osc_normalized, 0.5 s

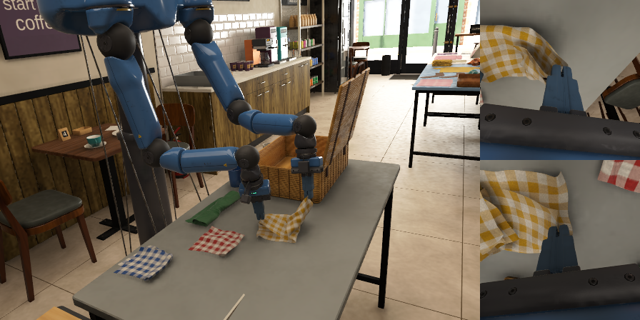R 478 -97 856, 3 21 -98, -92 -37 -11, 2. L 616 -13 915, 14 -24 -96, 99 10 11, 2. Base. Camera 996 -1052 1451, -49 80 -34, 87 49 -7

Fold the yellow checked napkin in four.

[-0.013, 0.009, -0.002, 0.187, -0.471, -0.025, 0.93, 0.000, 0.000, 0.000, 0.000, 0.000, 0.000, 1.00, 0.000, 0.000, 0.000]
